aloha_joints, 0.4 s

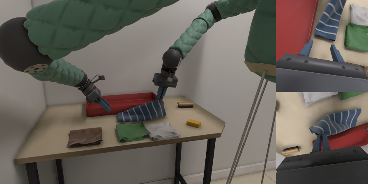R joints 86 25 -122 120 48 -66 -42, 589 4 118, 29 4 -96, 44 88 17, 7. L joints 58 45 -83 82 112 -69 -94, 756 212 65, -30 -57 -77, -88 47 0, 60. Torso joints 866. Base. Camera -55 697 417, 73 -62 -28, -65 -76 0
[1.016, 0.780, -1.447, 1.426, 1.950, -1.197, -1.641, 0.54, 1.496, 0.439, -2.131, 2.097, 0.842, -1.151, -0.740, 0.06, 0.866, 0.000, 0.000, 0.000]

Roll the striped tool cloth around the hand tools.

[1.017, 0.781, -1.447, 1.428, 1.950, -1.197, -1.639, 0.54, 1.490, 0.369, -2.152, 2.124, 0.752, -1.279, -0.625, 0.06, 0.864, 0.000, 0.000, 0.000]
